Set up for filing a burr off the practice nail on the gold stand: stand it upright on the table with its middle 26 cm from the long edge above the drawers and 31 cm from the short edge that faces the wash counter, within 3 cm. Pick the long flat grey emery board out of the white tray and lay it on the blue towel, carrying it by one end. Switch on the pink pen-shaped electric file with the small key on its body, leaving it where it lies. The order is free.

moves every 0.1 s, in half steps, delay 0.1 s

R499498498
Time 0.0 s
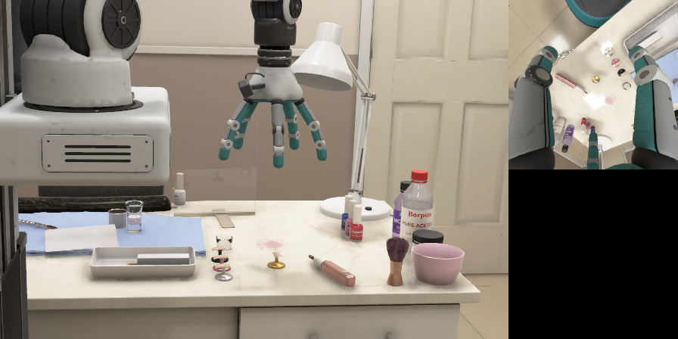C512 R510564601500600500489500599158t500410647i585472647m553573647r447573647l415472647e472430538

Ri502499499l498499499
Ri510497495l490497495
Ri519494489l481494489
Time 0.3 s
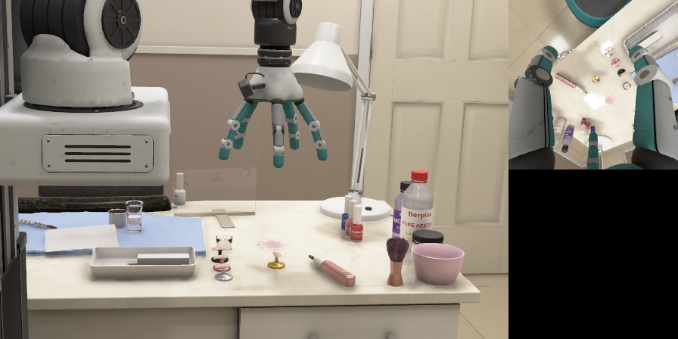C512 R510564601500600500489500599158t500410647i586472646m553573647r447573647l414472646e472430538

Ri518494489l482494489
Ri516495489l484495489
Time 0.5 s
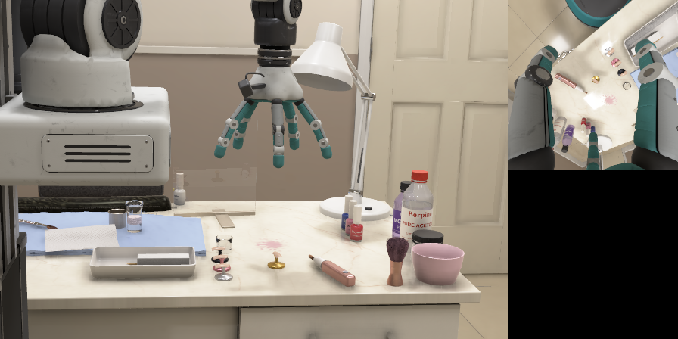C512 R510564601500600500489500599158t500410647i597468641m553573647r447573647l403468641e472430538

Ri512496490l488496490
hold
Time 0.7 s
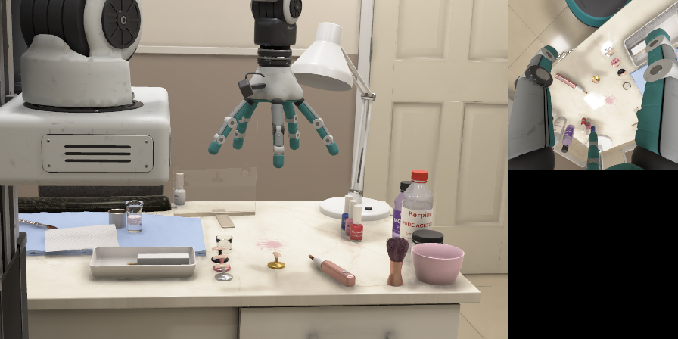C512 R510564601500600500489500599158t500410647i606465634m553573647r447573647l394465634e472430538

Ri505499496l495499496
Ri502500499l498500499
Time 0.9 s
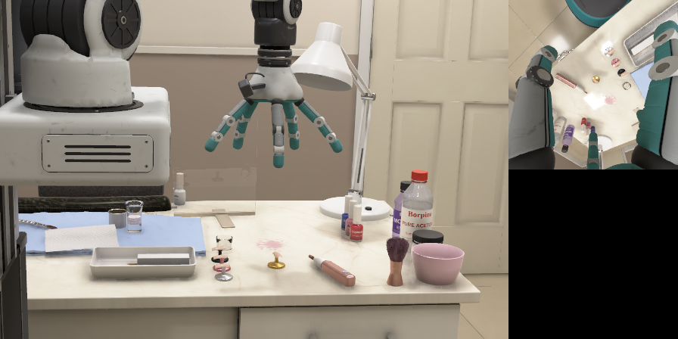C512 R510564601500600500489500599158t500410647i611464630m553573647r447573647l389464630e472430538

R489502498i501500500l499500500
R476510501502502499500
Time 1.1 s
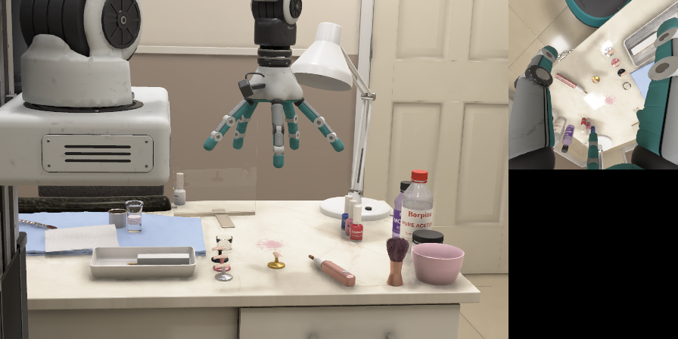C512 R510564601500600500489500599158t500410647i613464629m553573647r447573647l387464629e472430538

R456522506504504499500
R437532510506504498500
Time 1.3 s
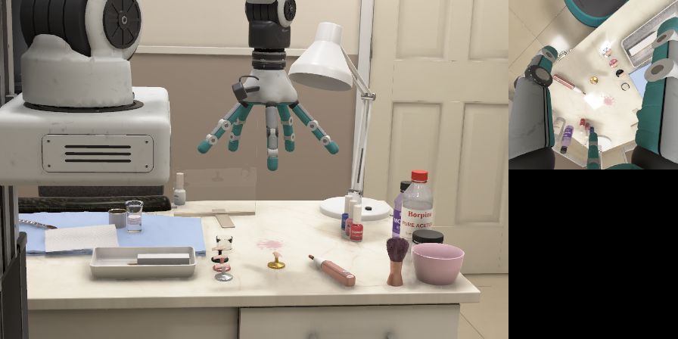C512 R506566602500600501490499600158t500410647i613464629m553573647r447573647l387464629e472430538

R421540512506506498500
R412546514509508498500
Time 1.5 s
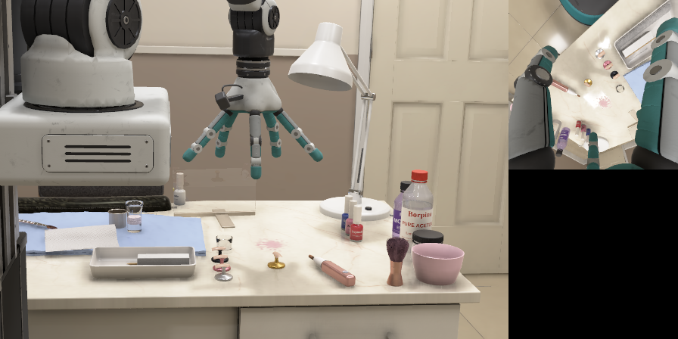C512 R499570603501600503492497600158t500410647i613464629m553573647r447573647l387464629e470430540

R410548513509508498500
R410546513509506498500
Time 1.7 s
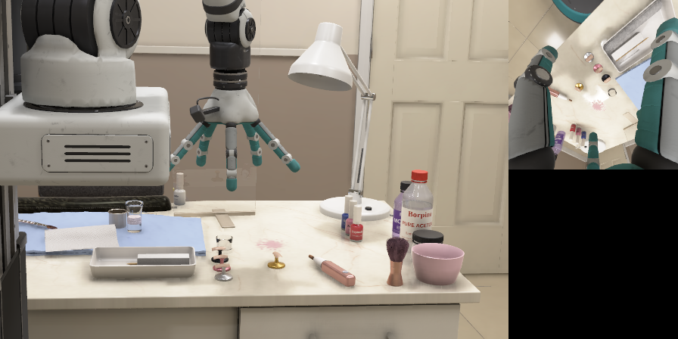C512 R489575605502600506495494600158t500410647i613464629m553573647r447573647l387464629e467431543

R410546513509506498500
R408548515509506498500
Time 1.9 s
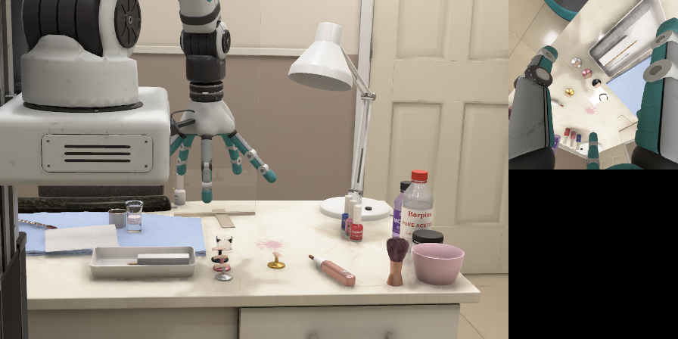C512 R479581607504600509498491600158t500410647i613464629m553573647r447573647l387464629e463433546

R408548515509508498500
R411548515509508498500
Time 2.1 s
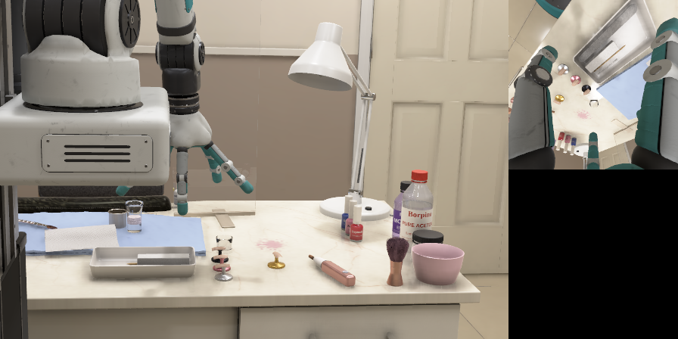C512 R469586609505599512500488599158t500410647i613464629m553573647r447573647l387464629e459435550

R414546513507506500500
R417542513507506500500
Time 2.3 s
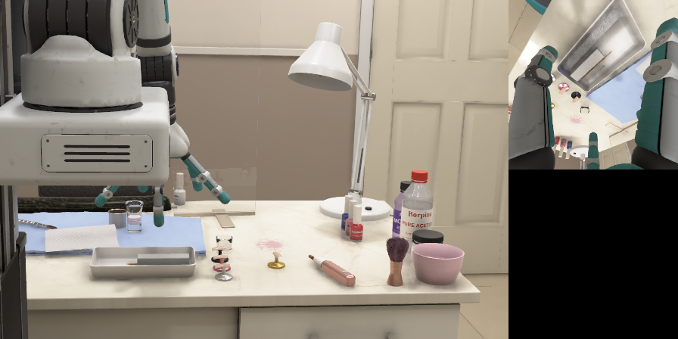C512 R460592611506599514503486599158t500410647i613464629m553573647r447573647l387464629e454438555

R421540512509506498500
R427538510508506497500
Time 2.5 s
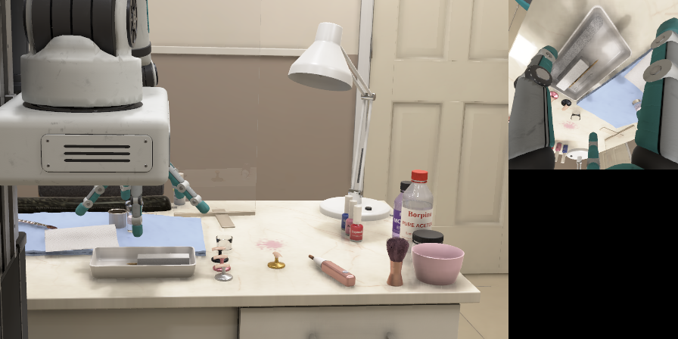C512 R451596613507598517505483598158t500410647i613464629m553573647r447573647l387464629e448441559

R439534509506506498500
R458524507
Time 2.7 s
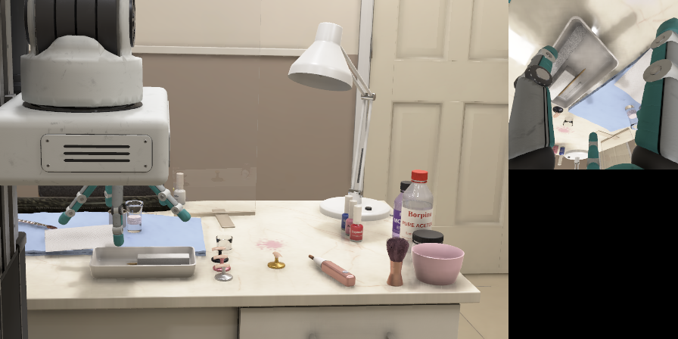C512 R443601614509598519506481598158t500410647i613464629m553573647r447573647l387464629e443444562

R475512504503502500500
R490504497
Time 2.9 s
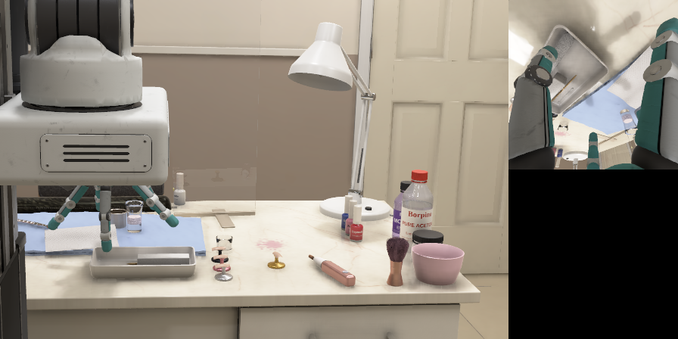C512 R439603615509598519508480598158t500410647i613464629m553573647r447573647l387464629e439447564

R499500498
hold
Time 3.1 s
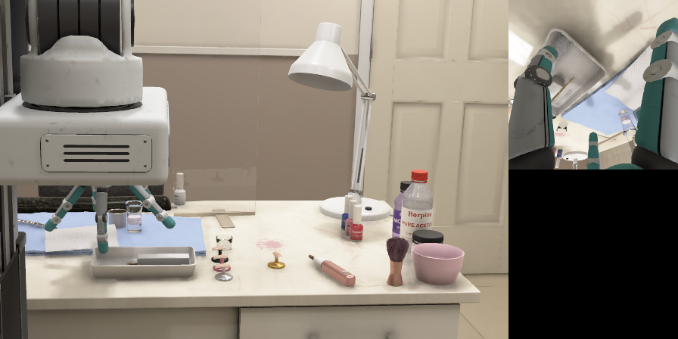C512 R438603615509598520508479598158t500410647i613464629m553573647r447573647l387464629e438448564

hold
hold
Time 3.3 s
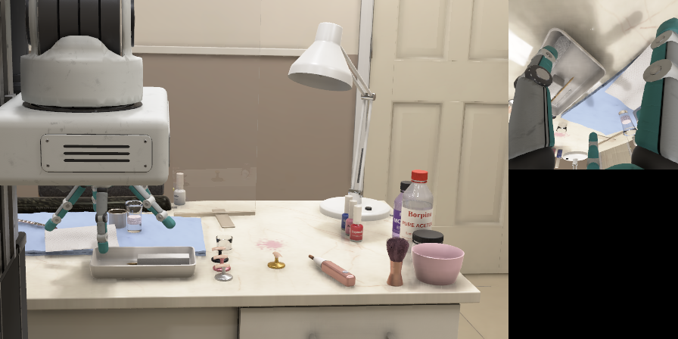C512 R438603615509598520508479598158t500410647i613464629m553573647r447573647l387464629e438448564

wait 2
R504498495
hold
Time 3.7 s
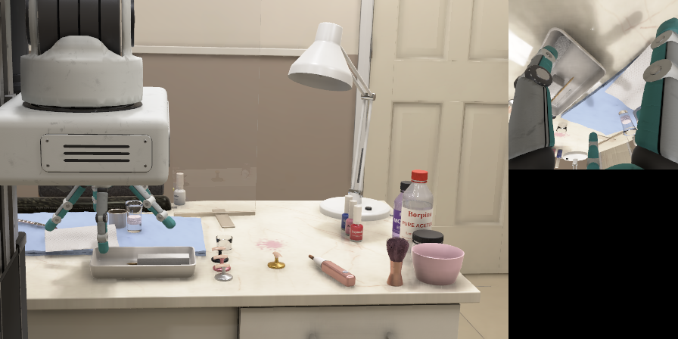C512 R438603615509598520508479598158t500410647i613464629m553573647r447573647l387464629e438448564

hold
hold
R500512497
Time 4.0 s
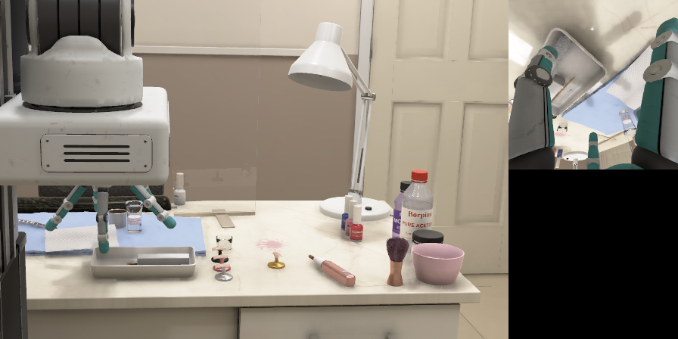C512 R438603615509598520508479598158t500410647i613464629m553573647r447573647l387464629e438447564

R500526497
R500530497
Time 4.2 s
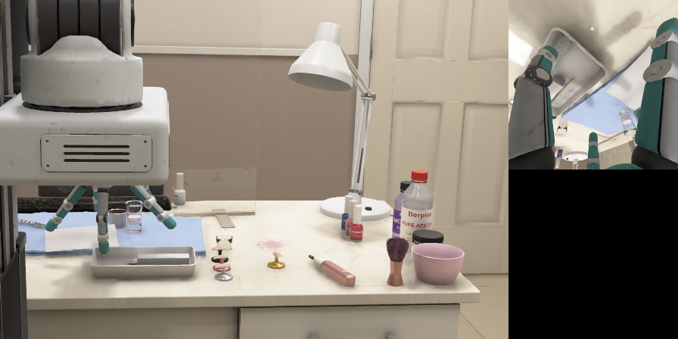C512 R438604615509598520508479598158t500410647i613464629m553573647r447573647l387464629e438448565

R501526494
R501524492
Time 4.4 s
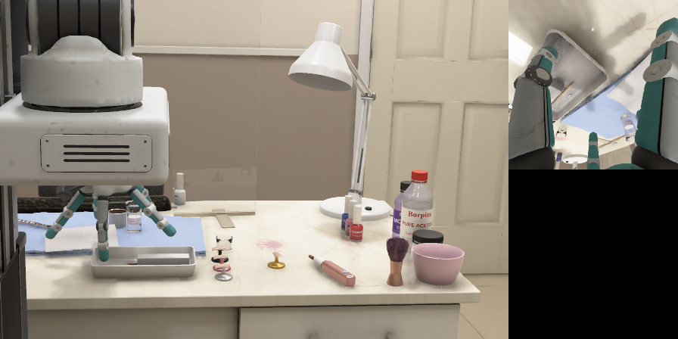C512 R438608615509598520508479598158t500410647i613464629m553573647r447573647l387464629e438451567

R501520492
R501516492
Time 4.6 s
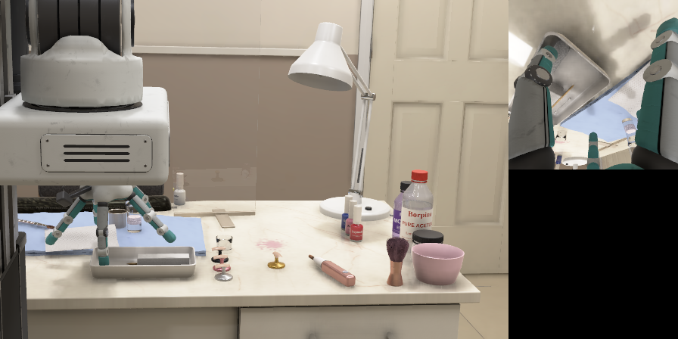C512 R438610614509598520508479598158t500410647i613464629m553573647r447573647l387464629e437453568

R502510493
R502506496
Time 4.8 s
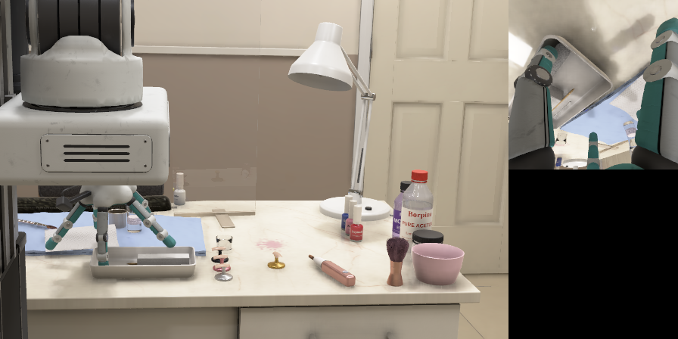C512 R438612614509598520508479598158t500410647i613464629m553573647r447573647l387464629e437454569

R502502499
R502500503
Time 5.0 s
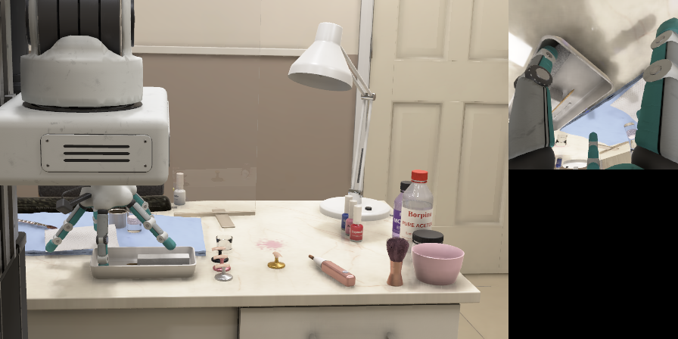C512 R438613614509598520508479598158t500410647i613464629m553573647r447573647l387464629e437455570

R503500510
R502500513
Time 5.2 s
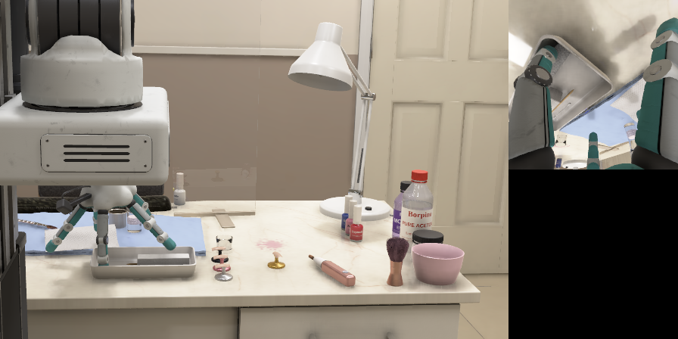C512 R438613614509598520508479598158t500410646i613464629m553573647r447573647l387464629e437455570

R501498512
R500494507
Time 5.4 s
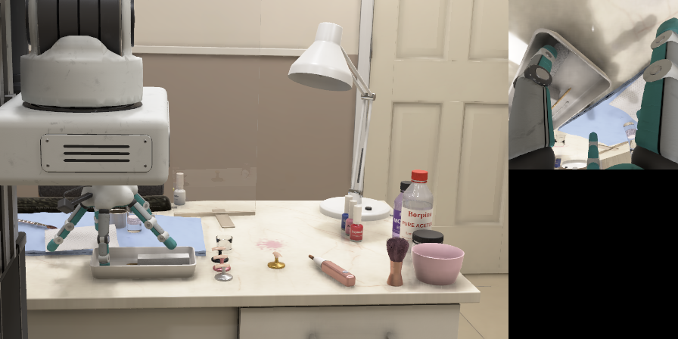C512 R438613616509598520508480598158t500409646i613464629m553573647r447573647l387464629e437455570

R501490502
R503492490
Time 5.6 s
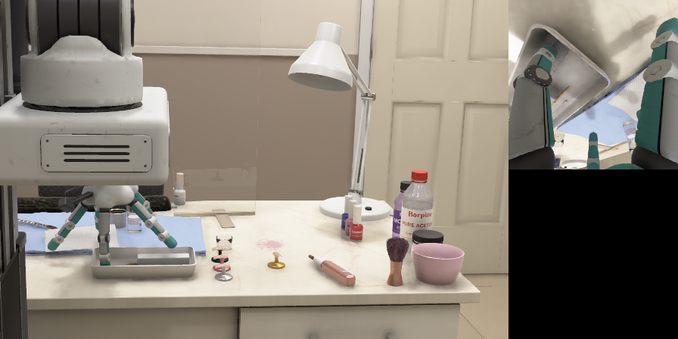C512 R438613617509598520508480598158t500409646i613464629m553573647r447573647l387464629e438455570

R501498479
R501504482
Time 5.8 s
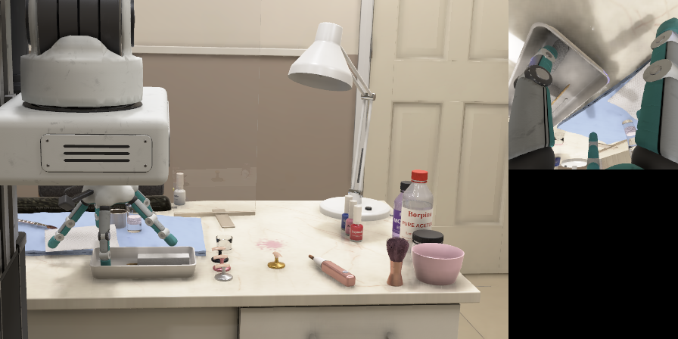C512 R439612616509598520508479598158t500410646i613464629m553573647r447573647l387464629e438455570

R501506492
R501506502
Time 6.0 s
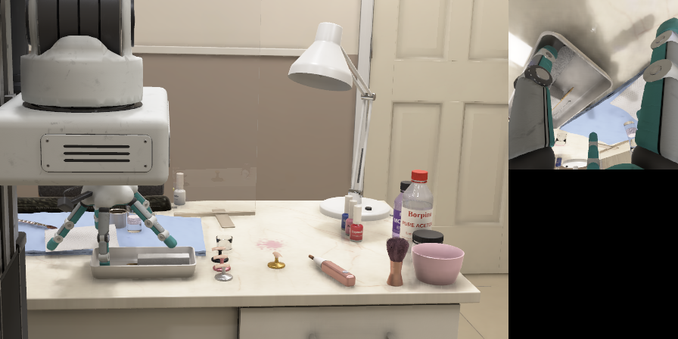C512 R439612614509598520508479598158t500410646i613464629m553573647r447573647l387464629e438454569

R500502507
R501500512
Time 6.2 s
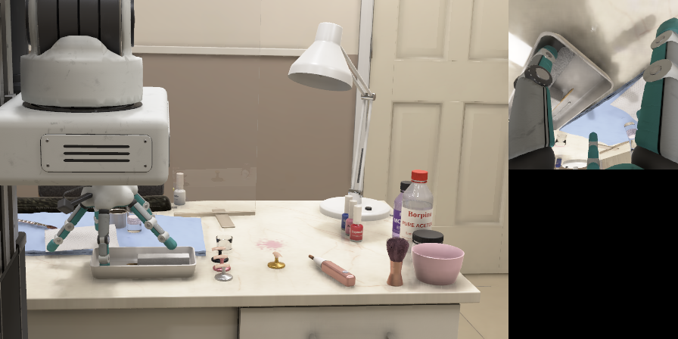C512 R439613615509598520508479598158t500410646i613464629m553573647r447573647l387464629e438455570

R499500516
R499500518
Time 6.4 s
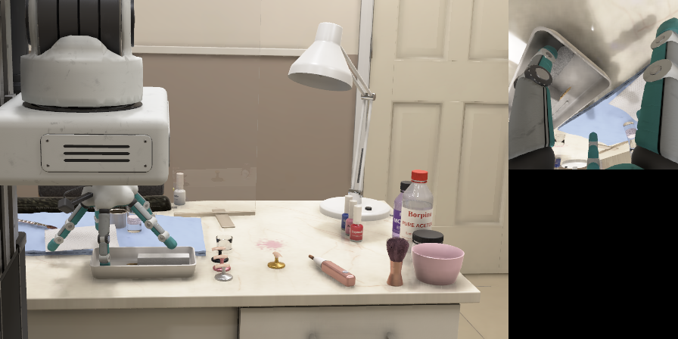C512 R439613616509598520508479598158t500410646i613464629m553573647r447573647l387464629e438455570

R499498518
R499498516
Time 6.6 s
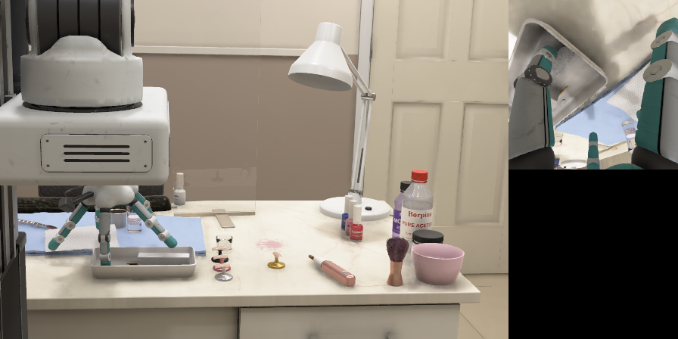C512 R438613618509598520508479598158t500410646i613464629m553573647r447573647l387464629e438456571

R500498513
hold
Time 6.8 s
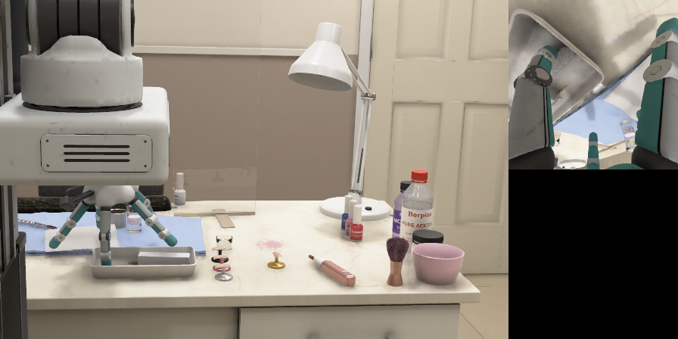C512 R438613620509598520508479598158t500410646i613464629m553573647r447573647l387464629e438457571

R502500499
hold
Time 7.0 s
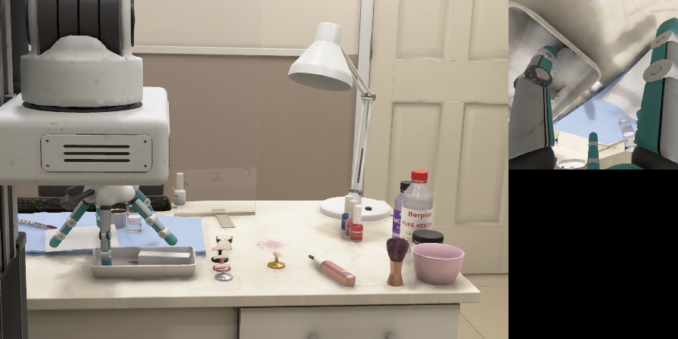C512 R438613621509598520508479598158t500410646i613464629m553573647r447573647l387464629e438457571

hold
R502490499t500502500m499499500r501499500
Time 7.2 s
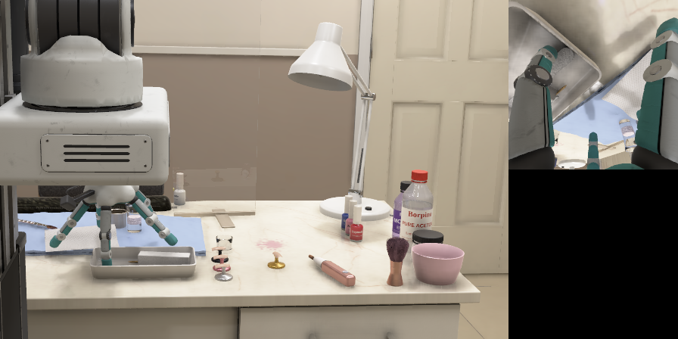C512 R438613621509598520508479598158t500410646i613464629m553573647r447573647l387464629e438457571

R500478497t500506500m497496500r503496500
R501472492498500501500t500509500m495493500r505493500
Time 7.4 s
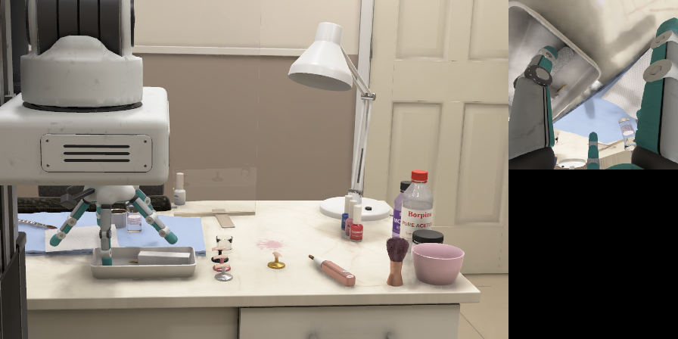C512 R438612621509598520508479598158t500411647i613464629m552572647r448572647l387464629e438457571

R502474486t500510500m494492500r506492500
R502482483496500501500t500510500m494491500r506491500
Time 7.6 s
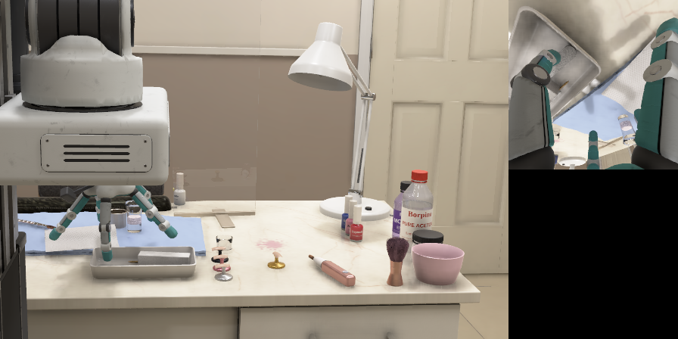C512 R438609620509598519508480598150t500417647i613464629m549567647r451567647l387464629e438454569

R501490479493498500500t500508500m494491500r506491500
R503496470491498502500t500506500m494491500r506491500
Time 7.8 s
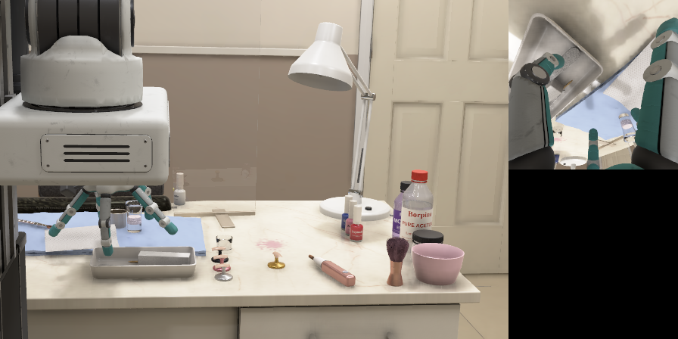C512 R438607619509598517508482598137t500423647i613464629m545562647r455562647l387464629e438452568

R503498468491498502500t500505500m494491500r506491500
R503500468491498502500t500506500m493491500r507491500
